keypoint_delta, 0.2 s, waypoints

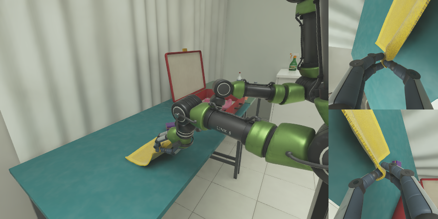R 109 351 764, -64 62 46, -27 -74 62, 0, tips 0 -7 146, 12 3 147, -12 4 147. L -33 363 589, -64 62 46, 67 74 -6, 0, tips 0 9 144, 12 -6 146, -12 -3 145. Base. Camera 473, -1 33 94, 100 4 0

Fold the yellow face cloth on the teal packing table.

R492502506502502499501502499t500534476i500471482m500473483 L493502505503502498502502498t500470481i500525485m500522488 B500500500
